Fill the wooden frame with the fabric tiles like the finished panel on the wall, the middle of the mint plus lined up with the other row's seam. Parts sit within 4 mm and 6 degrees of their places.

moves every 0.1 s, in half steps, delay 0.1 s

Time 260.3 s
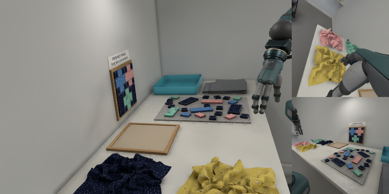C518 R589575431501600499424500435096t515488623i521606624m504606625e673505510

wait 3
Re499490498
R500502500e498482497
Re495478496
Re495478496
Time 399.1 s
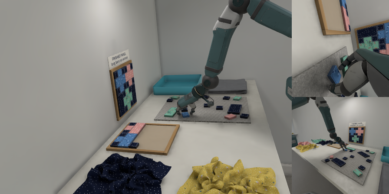C518 R538625549502586551400500504028t515517624i515577625m506544575e593496505

hold
Rt500505500i500495500
hold
Ri500495500
Rt500504500i500495500
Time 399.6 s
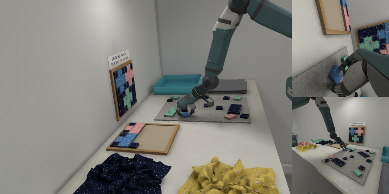C518 R538625549502586551400500504022t515521624i515573625m506544575e593496505

Ri500495500
Rt500503500i500495500
Rt500501500i500498500m500500499
Rm500500498
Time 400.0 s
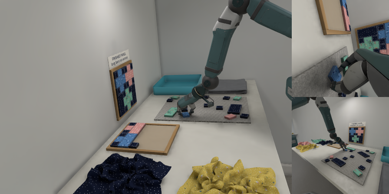C518 R538625549502586551400500504019t515522624i515569626m506544574e593496505

R500496500
R500486500m500500498
R496472495
R487458488497500500500
R469458471490500501500
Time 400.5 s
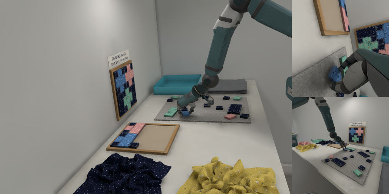C518 R538621549501586551400500504019t515522624i515569626m506544572e595492503

R449468451482502500500
R433482436476504500500
R425490427474506501500
R421494423474508501500
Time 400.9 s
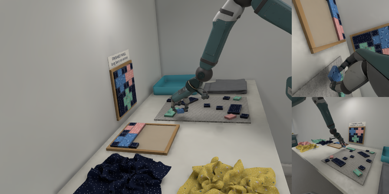C518 R527615538502592539400500505019t515522624i515569626m506544572e593490496

R420494421473510503500
R421496423474512504500
R421496423474514504500
R421496423474516504500
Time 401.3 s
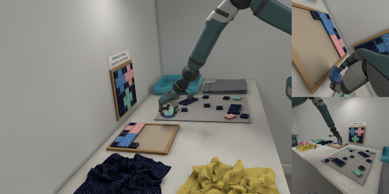C518 R511615522503598521401500513019t515522624i515569626m506544572e587493489

R420496421473518505500
R423496421474518507500
R424496423475518508500
R431504428477518507500
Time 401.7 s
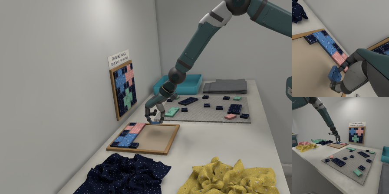C518 R495614506501600502403500526019t515522624i515569626m506544572e581498483

R440516438480516507500
R456528456486512505500
R477538477493506504500
R492538485
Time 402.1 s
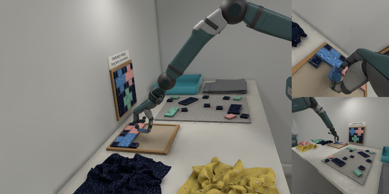C518 R484618495497599490406501535019t515522624i515569626m506544572e576506479

R495532486498500501500
R494524484498500501500
R496518490
R498510494
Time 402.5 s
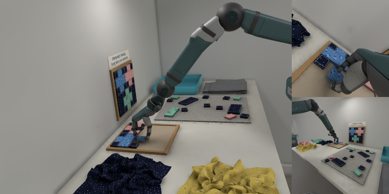C518 R483624492496599489406501535019t515522624i515569626m506544572e573510479

Rt500503499i500497499
hold
Rt500503500
hold
R499498498
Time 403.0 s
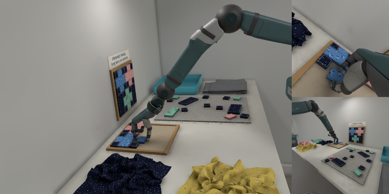C518 R482625491496599488406500535019t515522624i515569625m506544572e573510478

R496496493500498500500
R495496488
R494498487
R496500490
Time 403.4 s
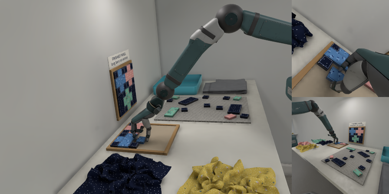C518 R482624490496599488406500534019t515522625i515569625m506544572e573510478

R498502494
Rt500501500i500499500
R500502500t500499500i500499500
Rt500498500i500502500
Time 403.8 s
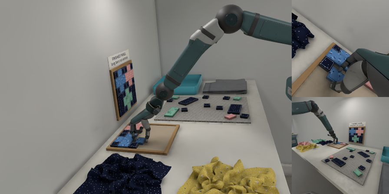C518 R481625489496599488406500534019t515522625i515569625m506544572e573510477

Rt500496500i500504500
Rt500496500i500505500
Rt500497500i500504500m500500501
R500500500500500500500t500499500
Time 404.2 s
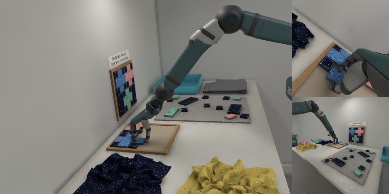C518 R481625489496599488406500534025t515518625i515573625m506544572e573511477

Rm500500502
Ri500501500
hold
R500498500501500504500i500502500
R503496500502500511500
R504494499504500520500
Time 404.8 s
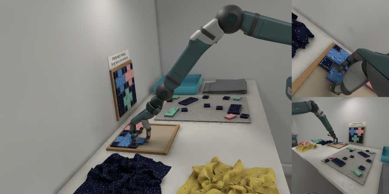C518 R481625489494599489406498534026t515518625i515575625m506543574e573510477

R507492499505500527500
R507490499505500530500
R507492499505500527500i500499500
R500494500504500520500
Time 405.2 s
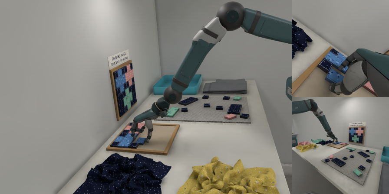C518 R482623489475597492408479534027t515518625i515576625m506544574e574508477

R491498502
R487500503
R488500505501500502500
R488500505
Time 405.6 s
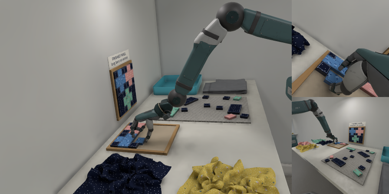C518 R480622489469595493410473533026t515518625i515575625m506544574e573509477

R487500503
R487500503
R490500504
R493500504
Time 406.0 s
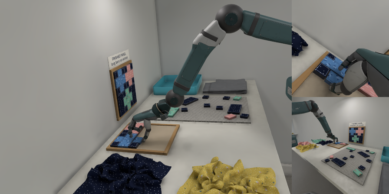C518 R477622490469595494410472533026t515518625i515575625m506544574e573511478

hold
hold
hold
R504490499
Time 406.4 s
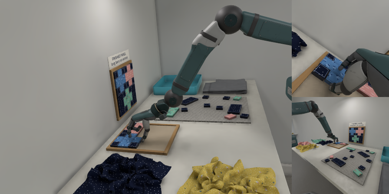C518 R477622490469595494410472533026t515518625i515575625m506544574e573511478

R507482499
R511476512502500499500
R513474533505502496500i500501500
R522480561506504492500
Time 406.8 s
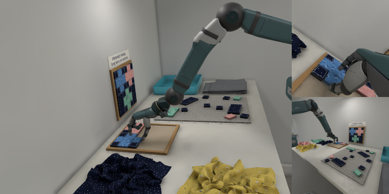C518 R478619492469595495410472533026t515518625i515575625m506544574e575507479

R531488584509506489500
R536496599511506488500
R537498606512506487500
R538498610512506487500
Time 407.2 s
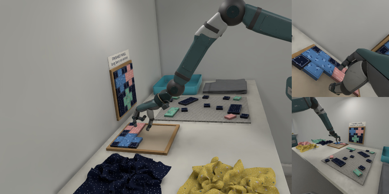C518 R485617510476597502409477535027t515518625i515576625m506544574e578504486

R540498612514506488500
R541500610514504488500
R540502609514504488500
R541500610512504487500
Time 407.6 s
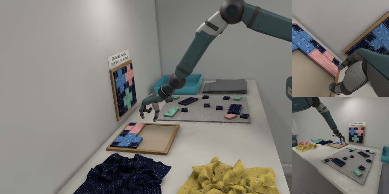C518 R493617532485598512409482536027t515518625i515576625m506544574e582504496

R540500612512502487500
R540500612514502488500
R541500610514502488500
R541500610512500487500
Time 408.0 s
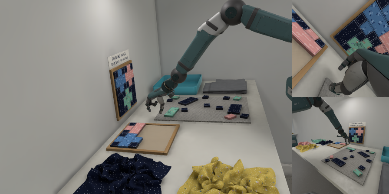C518 R501617555494598520408487536027t515518625i515576625m506544574e586507505

R541498610514500488500
R540500609514500488500
R540502609514498488500
R540502609514498488500
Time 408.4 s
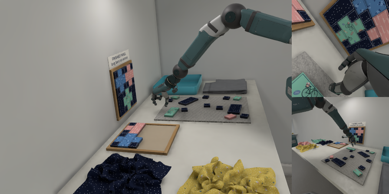C518 R510617577503596529407492535027t515518625i515576625m506544574e589512514

R541502607514498488500
R542504605514498488500
R538506600512498489500
R533508586511498491500
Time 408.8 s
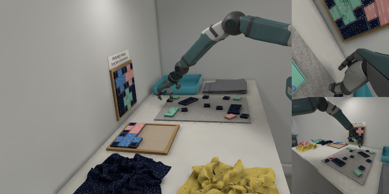C518 R518617600510592538406497533027t515518625i515576625m506544574e593521522

R527508570509498492500
R518506548507498496500
R512504532506498498500
R506502516
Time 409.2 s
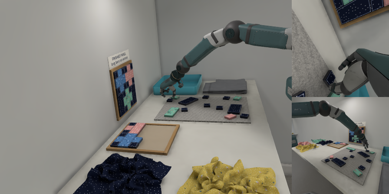C518 R523619613514589543405500532027t515518625i515576625m506544574e595528526

hold
hold
hold
R500506497
R500514494
